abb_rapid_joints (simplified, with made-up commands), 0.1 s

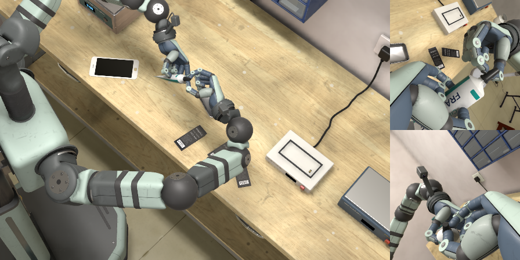R joints 118 43 34 78 -75 -50 50, 475 -125 310, -66 75 4, 75 66 3, 2, tips 14 26 92, 16 43 91, 5 38 53, -8 36 47. L joints 116 24 82 87 29 -44 36, 453 -102 278, -62 -77 -15, -61 35 71, 19, tips 12 -16 91, 14 -59 92, 5 -38 53, -8 -36 46. Torso joints 616. Camera -31 -900 1794, 26 38 -89, 85 -52 3
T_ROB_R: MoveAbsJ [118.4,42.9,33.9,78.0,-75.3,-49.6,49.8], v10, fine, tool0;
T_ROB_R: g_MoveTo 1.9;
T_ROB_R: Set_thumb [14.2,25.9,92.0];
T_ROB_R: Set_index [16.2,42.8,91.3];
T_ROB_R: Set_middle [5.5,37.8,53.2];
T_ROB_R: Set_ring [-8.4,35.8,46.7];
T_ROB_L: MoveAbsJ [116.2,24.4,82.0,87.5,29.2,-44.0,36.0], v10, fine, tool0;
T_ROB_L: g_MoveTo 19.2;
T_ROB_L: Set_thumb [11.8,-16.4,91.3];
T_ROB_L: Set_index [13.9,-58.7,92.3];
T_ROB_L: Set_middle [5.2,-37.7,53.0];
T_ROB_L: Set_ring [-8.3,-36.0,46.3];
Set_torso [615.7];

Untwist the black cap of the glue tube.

T_ROB_R: MoveAbsJ [106.2,40.9,49.6,67.9,-81.7,-57.3,55.4], v800, fine, tool0;
T_ROB_R: g_MoveTo 0.0;
T_ROB_R: Set_thumb [16.0,43.8,81.1];
T_ROB_R: Set_index [19.1,28.1,80.7];
T_ROB_R: Set_middle [5.5,37.3,53.5];
T_ROB_R: Set_ring [-8.4,35.4,47.4];
T_ROB_L: MoveAbsJ [111.2,21.9,83.1,80.2,25.9,-54.8,33.9], v300, fine, tool0;
T_ROB_L: g_MoveTo 4.2;
T_ROB_L: Set_thumb [13.2,-22.6,89.1];
T_ROB_L: Set_index [16.0,-48.6,88.1];
T_ROB_L: Set_middle [5.2,-37.7,52.9];
T_ROB_L: Set_ring [-8.3,-35.6,46.8];
